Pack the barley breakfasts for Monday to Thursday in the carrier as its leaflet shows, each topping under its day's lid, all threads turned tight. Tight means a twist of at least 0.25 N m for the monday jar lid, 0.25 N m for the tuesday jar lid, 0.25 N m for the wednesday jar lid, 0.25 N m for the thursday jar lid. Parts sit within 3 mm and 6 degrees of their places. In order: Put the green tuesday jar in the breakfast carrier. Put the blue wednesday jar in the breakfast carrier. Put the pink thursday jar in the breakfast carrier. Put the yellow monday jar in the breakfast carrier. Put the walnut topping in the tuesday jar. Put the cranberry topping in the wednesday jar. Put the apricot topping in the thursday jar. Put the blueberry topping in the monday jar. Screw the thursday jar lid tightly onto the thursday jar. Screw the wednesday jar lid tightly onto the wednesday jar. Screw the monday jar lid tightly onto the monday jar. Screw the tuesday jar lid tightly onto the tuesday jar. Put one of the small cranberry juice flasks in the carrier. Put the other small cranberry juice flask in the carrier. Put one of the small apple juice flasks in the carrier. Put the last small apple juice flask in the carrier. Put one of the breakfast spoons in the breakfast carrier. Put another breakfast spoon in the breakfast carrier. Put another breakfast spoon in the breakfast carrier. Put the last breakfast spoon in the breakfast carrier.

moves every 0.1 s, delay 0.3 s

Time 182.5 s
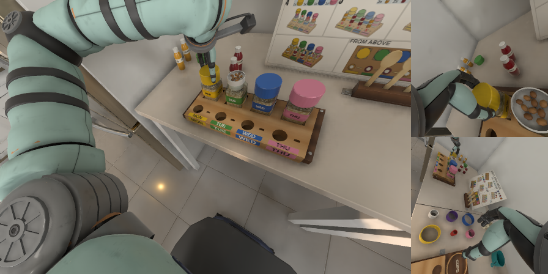C556 R650514232500600500472500596064t512501605i518578605m504578605e614514174 L491559340500600500527500404051t513493605i517429605m503429605e422515317 E533540

L499499499500540500500
L499499499500544499500
L499499499500546499500
L499499499500547499500
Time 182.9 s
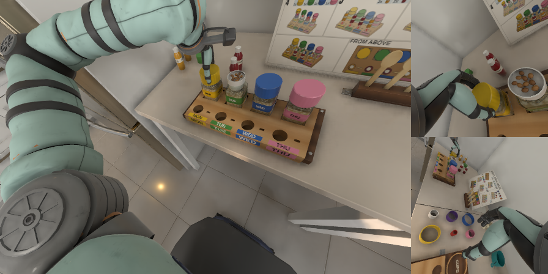C556 R650514232500600500472500596064t512501605i518578605m504578605e614514174 L491559340499600500482500402051t513493605i518428605m503429605e413521315 E533540

L499499499500547499500
L499499499500545499500
L499499500500538499500
L499499499500530499500e507503506
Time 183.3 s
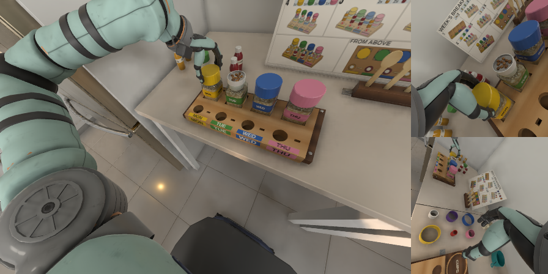C556 R650514232500600500472500596064t512501605i518578605m504578605e614514174 L491559340499600501422500437051t513492605i518428605m503429605e401523308 E533540

L499499499500527500500
L499499499500526500500
L500499498500526500500t496484498i500512499
L499499499501525500500
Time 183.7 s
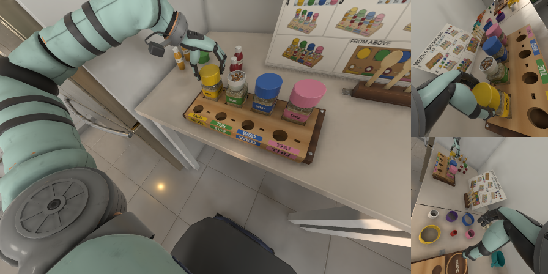C556 R650514232500600500472500596064t512501605i518578605m504578605e614514174 L491559340501600500402501482051t514492605i518428605m503429605e400525308 E533540

L499499499500521500500t491484498m502505499
L499499500500516500500
L499499500501509500500t486484498
hold
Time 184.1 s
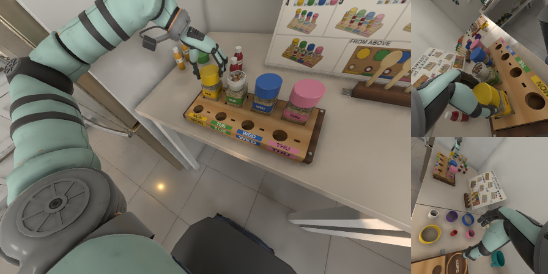C556 R650514232500600500472500596064t512501605i518578605m504578605e614514174 L491560340501600500403501524050t521492604i516429605m502429605e405528312 E533540

L499499501500502500500
Lt486485497i501510499m501506499
hold
hold
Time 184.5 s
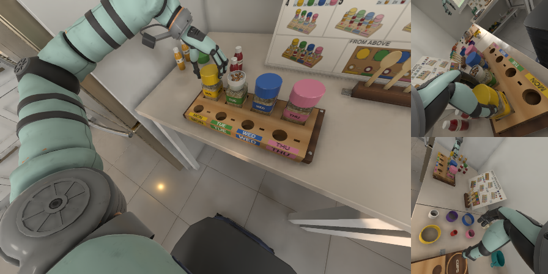C556 R650514232500600500472500596064t512501605i518578605m504578605e614514174 L491560339501600500406501534049t520491605i517430605m503429605e407529314 E533540

Lt491489499i501506500m501505500
Lt497497500i500502500m500501500
Lt500501500i500499500m500499500
Lt499501500i499499500m500499500
Lt498502500i499498500m500498500
Lt498502500i500498500m500497500
Lt497507500i500494500m500494500
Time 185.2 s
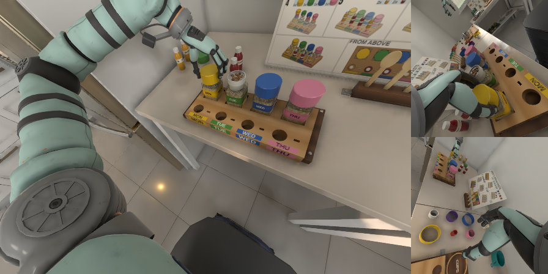C556 R650514232500600500472500596064t512501605i518578605m504578605e614514174 L491560340501600500406501534050t521492604i518430605m503428605e407529314 E533540

Lt494507500i500494500m500496500
Lt494505500i500496500
Lt495501500
L499495499
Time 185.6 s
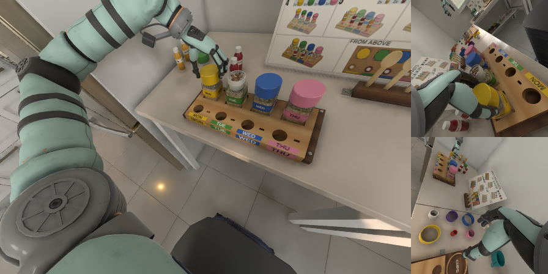C556 R650514232500600500472500596064t512501605i518578605m504578605e614514174 L491560340501600500406501535057t520495604i517426605m503425605e407529314 E533540

L499482499500498500500
L502468501500496500500
L512457505500489500500
L524454511500482500500
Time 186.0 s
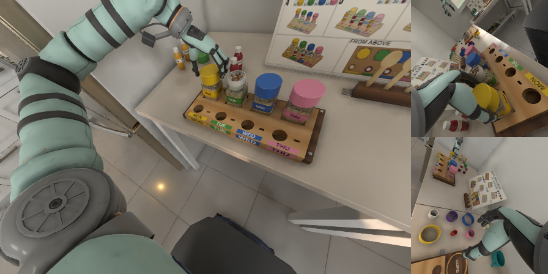C556 R650514232500600500472500596064t512501605i518578605m504578605e614514174 L491559340501600500406501535064t513499604i517422605m503422605e407529314 E533540

L538467518500479500500
L549484523500478500500e545493516
L554498526501478500500e549495514
L552507529501478500500e549500511
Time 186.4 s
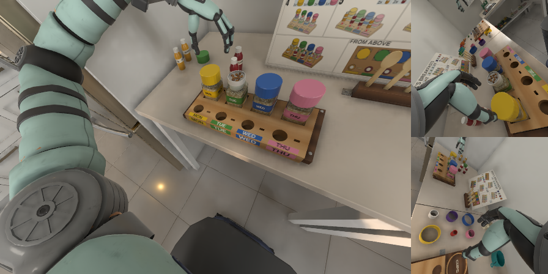C556 R650514232500600500472500596064t512501605i518578605m504578605e614514174 L496542343501600500402501519064t513499604i517422605m503422605e414524317 E533540

L542515536501478499500e544504508
L527521543502478499500
L503524547502478499500
L480524548502478499500
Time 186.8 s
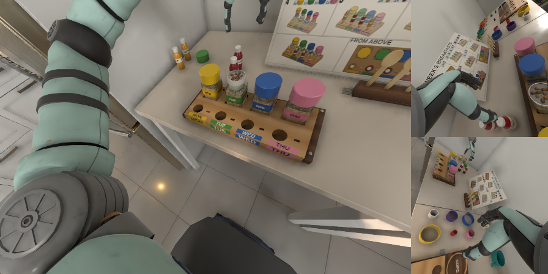C556 R650514232500600500472500596064t512501605i518578605m504578605e614514174 L519540354499600499401499486064t513499604i518422605m503422605e435522322 E533540

L464523545502479499500
L455521541501479500500
L451519537501478500500
L451518535501478500500
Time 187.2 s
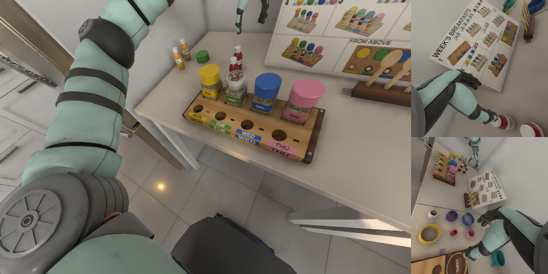C556 R650514232500600500472500596064t512501605i518578605m504578605e614514174 L522550374500600499411500454064t513499604i517422605m503422605e443525324 E533540

L451518535501478500500e488504499
L451517534500479500500
L457514530500482500500
L465512524501485501500
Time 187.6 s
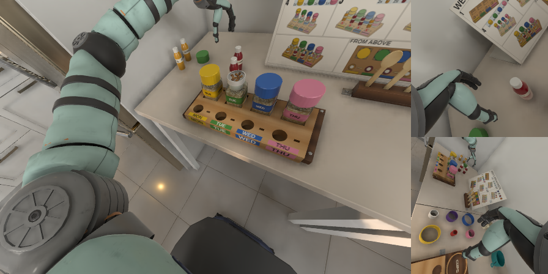C556 R650514232500600500472500596064t512501605i518578605m504578605e614514174 L502559392501600500431500428064t513499604i517422605m503422605e434529324 E533540

L475509516501489501500
L484506510501493501500
L491502505500496500500
L496500501500498500500
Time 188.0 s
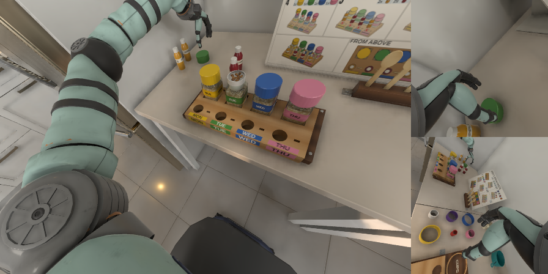C556 R650514232500600500472500596064t512501605i518578605m504578605e614514174 L486565404501600499451500413064t513499604i517422605m503422605e432530324 E533540

L498500499
hold
hold
hold
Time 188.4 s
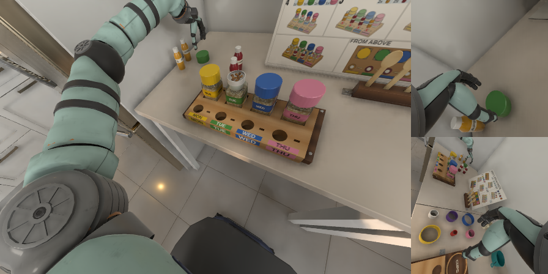C556 R650514232500600500472500596064t512501605i518578605m504578605e614514174 L480568408501600500460500408064t513499604i517422605m503422605e432531324 E533540

hold
hold
L500498498
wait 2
L499499499
L499504498t500502500i500498500m500498500
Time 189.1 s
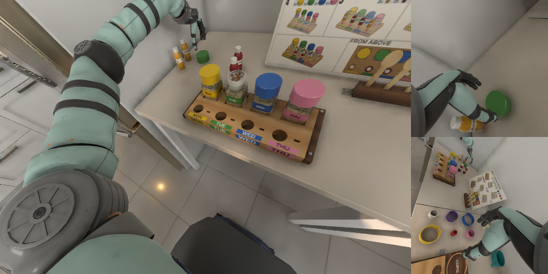C556 R650514232500600500472500596064t512501605i518578605m504578605e614514174 L480568408500600500460500408064t513499604i517422605m503422605e432532324 E533540

L499510498
L499516498
L499521499
L499520499
L500516498
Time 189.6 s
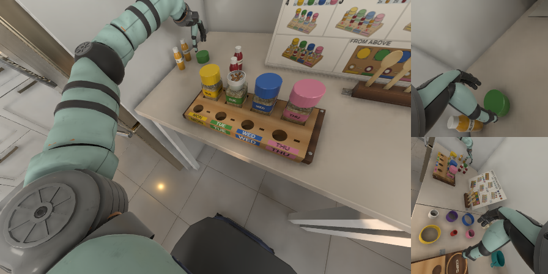C556 R650514232500600500472500596064t512501605i518578605m504578605e614514174 L480570408500600500460500408067t513501604i518421605m503421605e431533324 E533540

L499511498
L499507499
L499503499
hold
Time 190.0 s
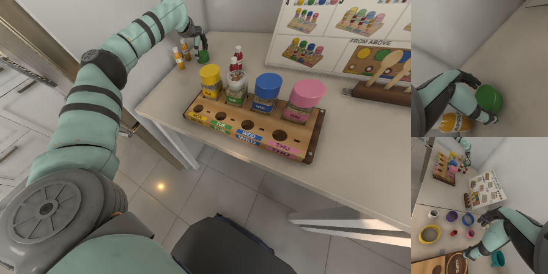C556 R650514232500600500472500596064t512501605i518578605m504578605e614514174 L480579408500600500460500408068t513501604i518421605m503421605e430536324 E533540

hold
Lt500496500i500503500m500503500
Lt500491500i500509500m500508500
Lt500487500i500512500m500512500
Lt500488500i500512500m500512500
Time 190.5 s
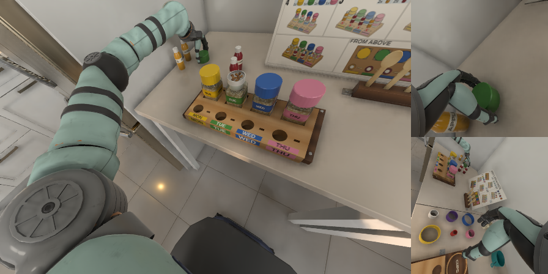C556 R650514232500600500472500596064t512501605i518578605m504578605e614514174 L480582408500600500460500408068t513501604i518421605m503421605e430537324 E533540

Lt500499500i500501500m500505500
Lt500493500i500503500m501499500
Lt500485499i500507500m501500499
Lt501481498i500510499m501503499
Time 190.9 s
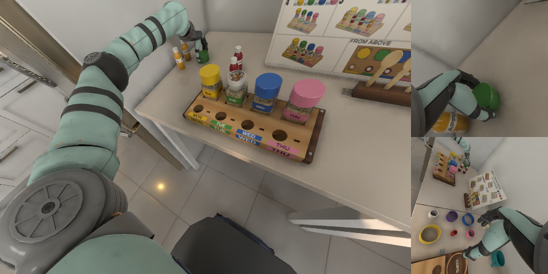C556 R650514232500600500472500596064t512501605i518578605m504578605e614514174 L480582408500600500460500408052t513494604i518429605m503430606e430537324 E533540

L499496498m500505499
L500485497500499500500t501483498i499513499m500507499
L502471494500497500500
L507460481500494500500e495478496
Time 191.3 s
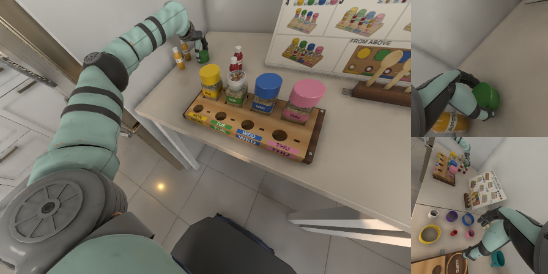C556 R650514232500600500472500596064t512501605i518578605m504578605e614514174 L480582408500600500460500408051t513492604i518428605m504428605e430537324 E533540

L513456468500491500500e491472494
L517459460500490500500
L520465455500490500500
L522469452499490500500
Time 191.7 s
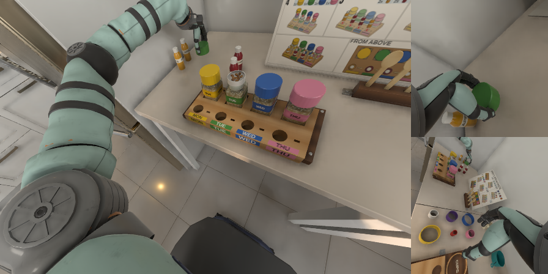C556 R650514232500600500472500596064t512501605i518578605m504578605e614514173 L482569403500600500467500406051t513493604i518429605m503429605e428531323 E533540

L522472451499490500500
L522475449499490500500t502482498
L522477447499490500500
L521481446499490500500
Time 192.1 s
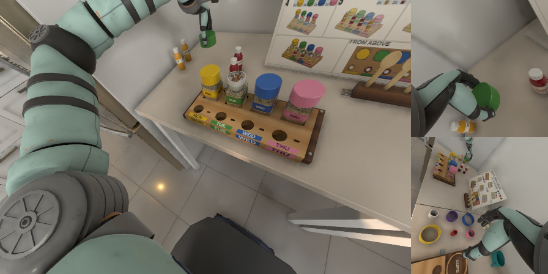C556 R650515232500600500472500596064t512501605i518578605m504578605e614514174 L490556386501600501480501402051t513493604i518429605m503429605e424521320 E533540

L520486444498490501500
L517495443498490501500
L514503443499490500500
L509508450499491500500
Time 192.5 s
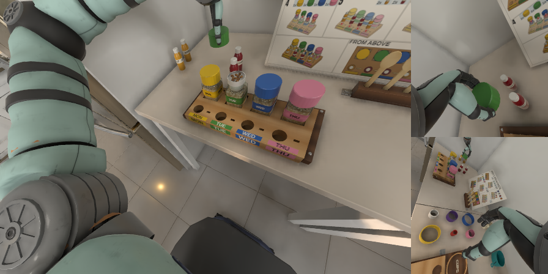C556 R650515232500600500472500596064t512501605i518578605m504578605e614514174 L501546360501600501498501400051t513493604i518429605m503429605e426513318 E533540

L506509460499493501500
L504508471499495501500
L502506481499497500500
L501504488499498500500
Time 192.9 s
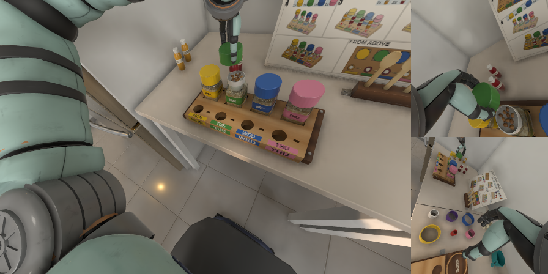C556 R650515232500600500472500596064t512501605i518578605m504578605e614514174 L507548337501600501512501401051t513493604i518429605m503429605e432505316 E533540

L500502494
L499500497499500500500
hold
hold
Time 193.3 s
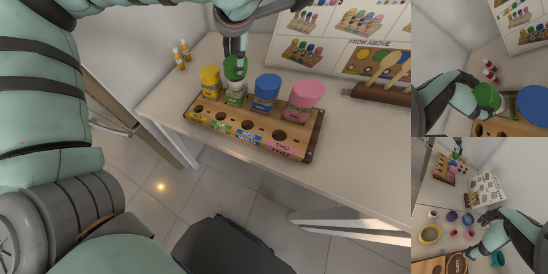C556 R650515232500600500472500596064t512501605i518578605m504578605e614514174 L508550330500600501516501401051t513493604i518429605m503429605e437502315 E533540

hold
hold
hold
L498499500
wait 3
L499501500
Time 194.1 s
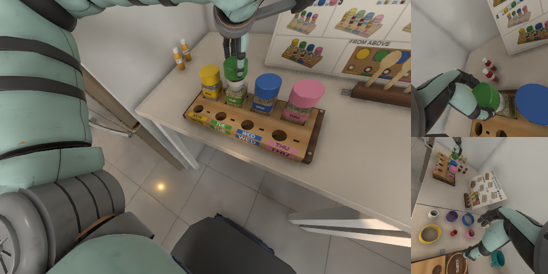C556 R650515232500600500472500596064t512501605i518578605m504578605e614514174 L508551330500600500516500401051t513493604i518429605m503429605e437502315 E533540

L499503500
L499505500
L499506500
L499507500
L499508499
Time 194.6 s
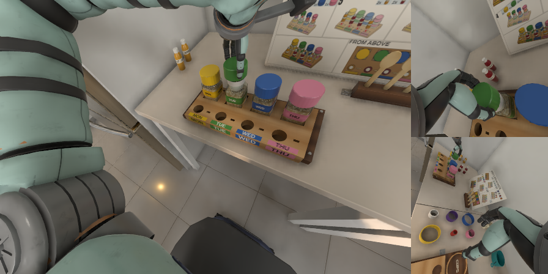C556 R650515232500600500472500596064t512501605i518578605m504578605e614514174 L508552330500600500516500401051t513493604i518429605m503429605e437502315 E533540

L498508499
L498507500
L499506500
L499504499500501500500
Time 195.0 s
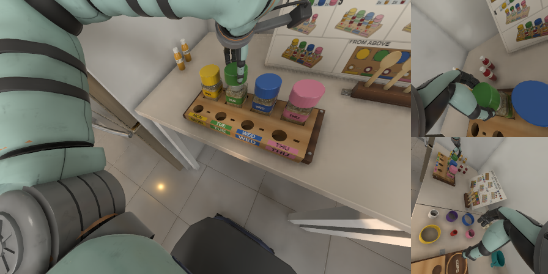C556 R650515232500600500472500596064t512501605i518578605m504578605e614514174 L508556330500600500516500401051t513493604i518429605m503429605e437504316 E533540

L498501500500509500500
L498500500500518499500
L499500500500527499500
L499500500500534500500
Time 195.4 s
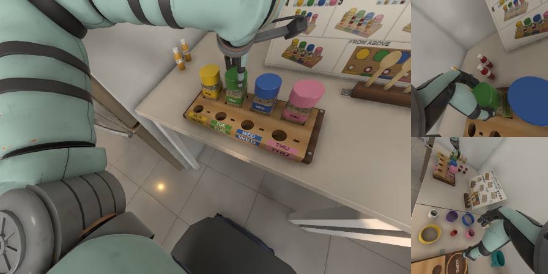C556 R650515232500600500472500596064t512501605i518578605m504578605e614514174 L508559330500600500516500401051t514493604i518429605m503429605e438505317 E533540

L499500499500540500500
L498500499500545500500
L498500499500547500500e469517494
L498500499500547500500t499483498m500505499
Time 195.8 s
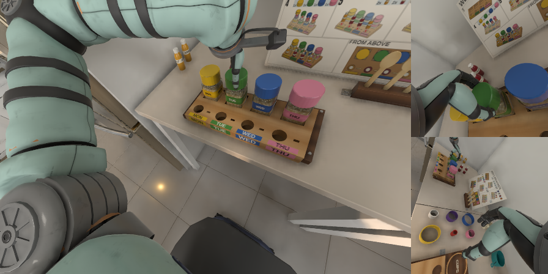C556 R650515232500600500472500596064t512501605i518578605m504578605e614514174 L508559330501600500477500403051t514493604i517429605m503429605e428512318 E533540

L498500499499547499500
L498501500499547499500
L498500500500547499500
L498500500500547500500
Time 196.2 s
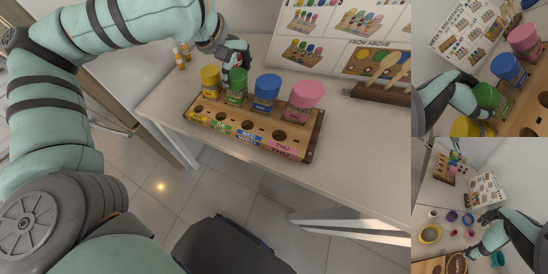C556 R650515232500600500472500596064t512501605i518578605m504578605e614514174 L508559330499600500420500440051t514492604i517429605m503429605e415520316 E533540

L498500500499547500500
L498500500499547500500
L498500500500544500500
L499500499500538500500e530507511
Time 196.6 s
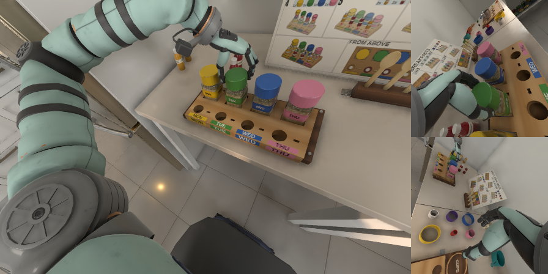C556 R650515232500600500472500596064t512501605i518578605m504578605e614514174 L508559330500600500400500507051t513492604i517428605m503429605e415525317 E533540

L499500499500529500500
L499499499500520500500e522520508
L498500499500511500500e515523506
L498500500
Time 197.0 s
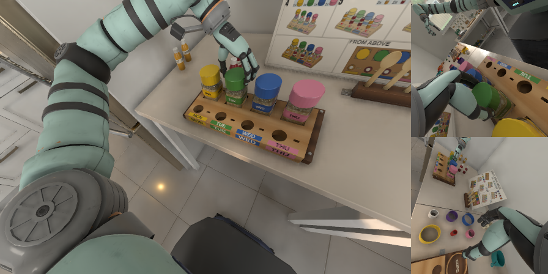C556 R650515232500600500472500596064t512501605i518578605m504578605e614514174 L508559329500600499425500566051t513492604i517428605m503429605e426530322 E533540

hold
hold
Lt501487499i500509499m501504500
Lt500496500i500503500m500501500
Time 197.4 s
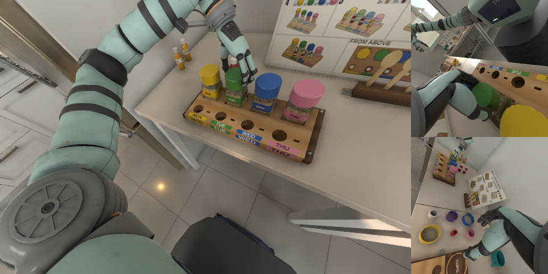C556 R650514232500600500472500596064t512501605i518578605m504578605e614514174 L508559329500600499439501579051t512492604i517429605m503429605e431535324 E533540

Lt500501500i500499500m500499500
Lt500501500i500499500m500499500
Lt500502500i500498500m500498500
Lt500502500i500498500m500498500
Lt500506500i500495500m500495500
Lt500505500
Lt500503500i500498500m501497500
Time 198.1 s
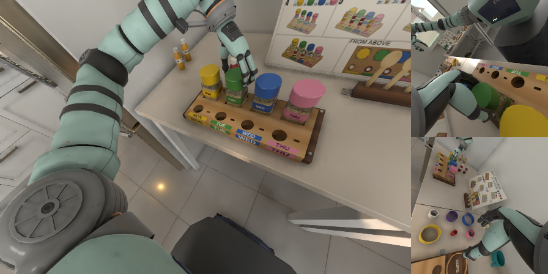C556 R650514232500600500472500596064t512501605i518578605m504578605e614514174 L508559329500600499439500579055t512495604i517426605m503427605e431535324 E533540

hold
L499499499500498500500
L499499499500491500500
L499498499500482500500
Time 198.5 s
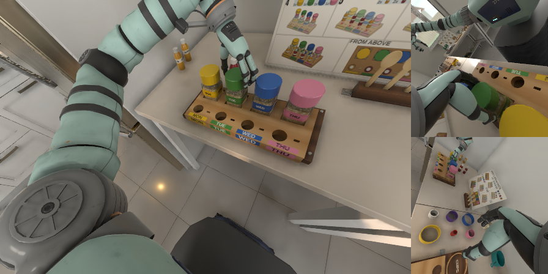C556 R650514232500600500472500596064t512501605i518578605m504578605e614514174 L508559329500600499439500579065t512499604i517422605m503422605e431535324 E533540

L499498499500473500500
L499499500500466500500
L499499500500457500500
L499498500501449500500
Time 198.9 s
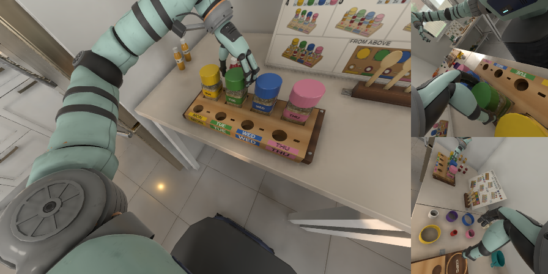C556 R650514232500600500472500596064t512501605i518578605m504578605e614514174 L508559329499600499428500570064t512499604i517422605m504423605e428535323 E533540

L499498499501446499500
L499498499500446499500
L499498499500446499500
L499499500501446499500
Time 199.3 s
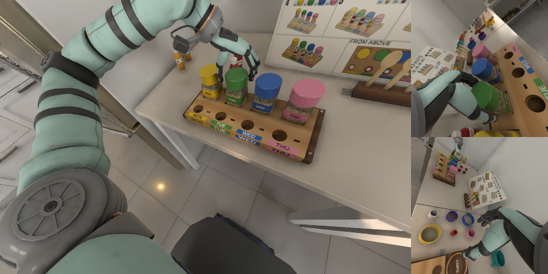C556 R650514232500600500472500596064t512501605i518578605m504578605e614514174 L508559330498600500400498501064t512499604i517422605m504422605e416531319 E533540

L500498500501446499500
L500498500500446500500
L499498500501449501500
L499497500502454501500
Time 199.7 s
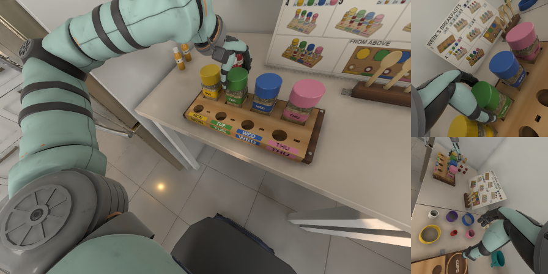C556 R650514232500600500472500596064t512501605i518578605m504578605e614514174 L508560330500600499432499427064t512499604i517422605m504422605e416524317 E533540

L499497500501465501500
L499497499501476501500
L498498499501486501500
L498498500500494501500
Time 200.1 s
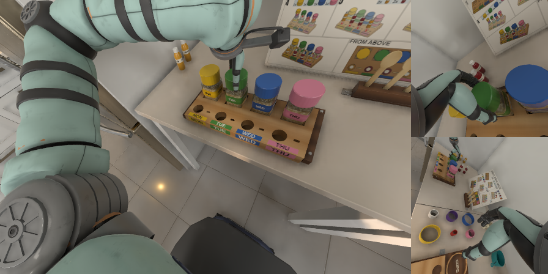C556 R650515232500600500472500596064t512501605i518578605m504578605e614514174 L508559330502600499498499400064t512499604i517422605m504422605e431515320 E533540

hold
hold
L499499499t501496500i500503500m500503500
Lt501490500i500509500m500509500
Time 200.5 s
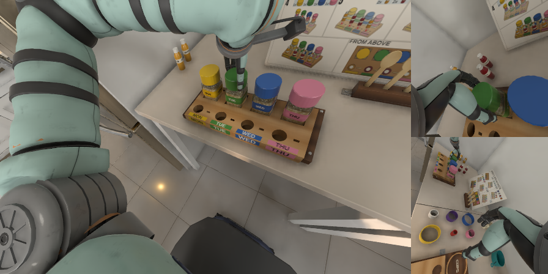C556 R650514232500600500472500596064t512501605i518578605m504578605e614514174 L508559330501600500517500401064t512499604i517422605m504422605e437509319 E533540

Lt500487500i500512500m500512500
Lt500487500i500512500m500512500
Lt500496500i500502500m500499500
Lt500489500i500505500m500500499
Lt501482499i500509500m500502499
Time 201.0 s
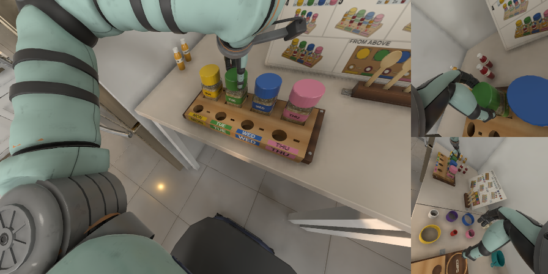C556 R650515232500600500472500596064t512501605i518578605m504578605e614514174 L508559330500600500516500401053t513494604i517428605m504429605e438509319 E533540

Lt501482498i500511499m500504499
L499499500500501499500t501482498i500512499m500505499
L499499500500509499500
L498499500500518500500
L498499500501527500500
L499499499500534500500
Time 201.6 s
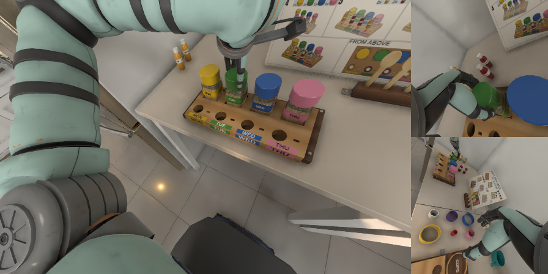C556 R650515232500600500472500596064t512501605i518578605m504578605e614514174 L508559330501600500516500401052t513493605i518428605m503429605e437510319 E533540

L499499499500540500500
L499499499500545499500
L498499499500546499500
L498499499500547500500
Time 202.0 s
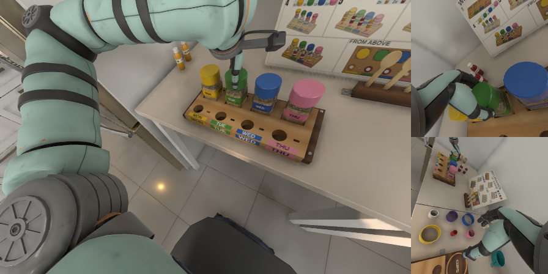C556 R650514232500600500472500596064t512501605i518578605m504578605e614514174 L508559330500600500477500403051t513492605i518428605m503429605e428517320 E533540

L499499499500547500500
L499499499499547499500
L499499500499547499500
L499499500500547499500
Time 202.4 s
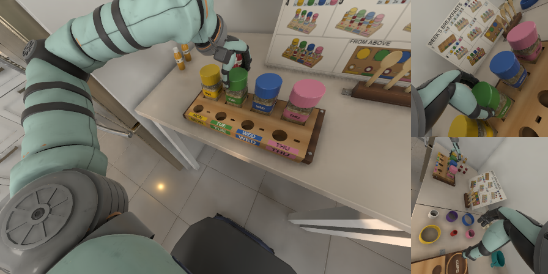C556 R650514232500600500472500596064t512501605i518578605m504578605e614514174 L508559329499600500420499440051t513492604i518428605m503429605e415525317 E533540

L499499499500547500500
L499499499500546500500
L499499499500543500500
L499499499500537500500
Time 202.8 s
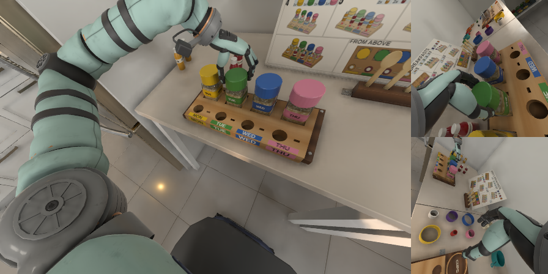C556 R650514232500600500472500596064t512501605i518578605m504578605e614514174 L508559330500600500400500509051t513492604i518428605m503429605e415532319 E533540

L499499499501528500500
L499499499501519500500
L499499499500510501500
hold
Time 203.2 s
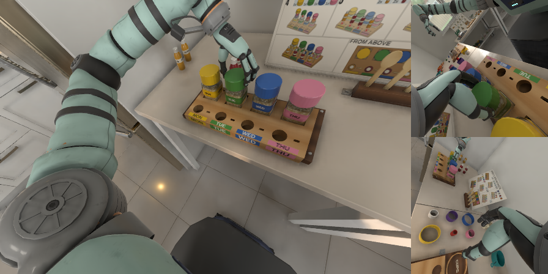C556 R650514232500600500472500596064t512501605i518578605m504578605e614514174 L508560329500600499426501567051t513492604i518428605m503429605e427536323 E533540

L498499499
hold
Lt500488499i499509500m501504500
Lt500496500i500503500m500501500
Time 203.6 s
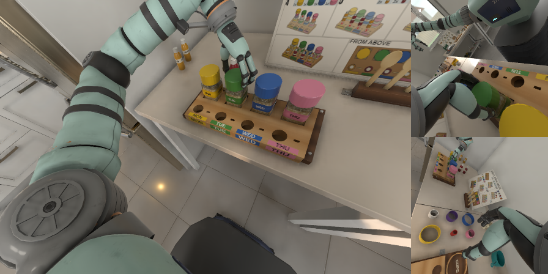C556 R650514232500600500472500596064t512501605i518578605m504578605e614514174 L508560330499600499439500579051t513492604i518428605m503429605e432537324 E533540

Lt500501500i500499500m500499500
Lt500501500i500499500m500499500
Lt500501500i500498500m500498500
Lt501502500i500498500m500497500
Lt501505500i500496500m500495500
Li500497500
Lt500503500m501498500
